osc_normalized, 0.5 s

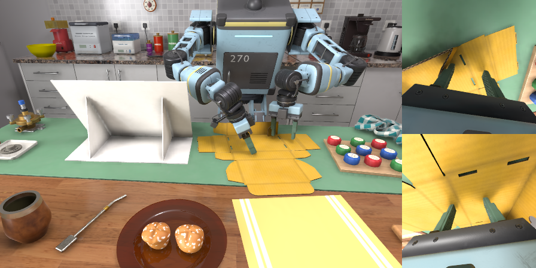R 586 -35 18, -5 44 -90, -99 -12 0, 64. L 510 99 30, 3 6 -100, 48 88 7, 64. Base. Camera 1360 -162 442, -89 -6 -44, -7 100 0

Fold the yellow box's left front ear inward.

[0.000, 0.000, 0.000, 0.000, 0.000, 0.000, -0.17, -0.053, -0.041, -0.007, 0.000, -0.012, 0.155, -0.17, 0.000, 0.000, 0.000]
